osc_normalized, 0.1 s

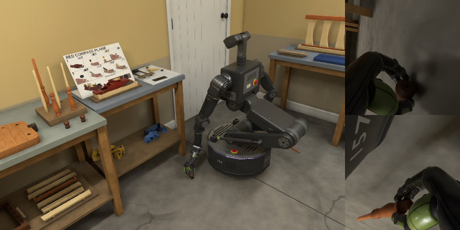R -104 -342 133, -99 13 -10, 10 -3 -99, 16, tips 14 26 124, 23 57 125, 5 57 125, -10 43 56, -22 41 51. L 178 395 23, -48 21 -85, -40 -92 0, 31, tips 15 -24 124, 24 -70 125, 6 -70 125, -10 -40 59, -21 -39 54. Base. Camera -910 1576 1443, 64 -60 -48, -71 -70 -7

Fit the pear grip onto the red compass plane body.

[0.000, 0.000, 0.000, 0.000, 0.000, 0.000, 0.97, 0.000, 0.000, 0.000, 0.000, 0.000, 0.000, 0.000, 0.000, 0.000, 0.000, 0.000, 0.000, 0.000, 0.000, 0.000, 0.000, 0.000, 0.000, 0.000, 0.000, 0.000, 0.67, 0.000, 0.000, 0.000, 0.000, 0.000, 0.000, 0.000, 0.000, 0.000, 0.000, 0.000, 0.000, 0.000, 0.000, 0.000, 0.000, 0.000, 0.000]
